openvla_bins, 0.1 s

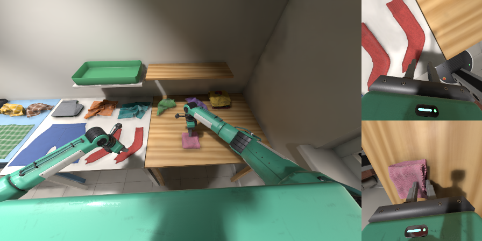R 66 97 885, 1 85 53, -5 -53 85, 22. L -337 167 719, 16 45 88, 79 47 -39, 31. Base. Head -3 52. Camera 792, 0 -62 -79

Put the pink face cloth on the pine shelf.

128 126 129 128 128 128 54 128 128 128 128 128 128 71 128 128 128 128 128
